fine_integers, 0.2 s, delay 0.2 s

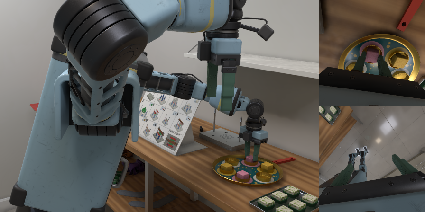R 290 -320 441, 0 0 -100, 0 -100 0, 110. L 616 312 35, 0 -1 -100, 50 -87 1, 33. Base. Camera 107 -999 603, 9 96 -25, 100 -9 2
28962,-32018,44141,-31403,2,-36,11000,61598,31223,3491,30267,8057,-20,3295,0,0,0

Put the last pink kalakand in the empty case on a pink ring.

28972,-32015,44147,-31403,3,-39,11000,61600,31216,3635,30270,8057,-33,4195,-2,5,0
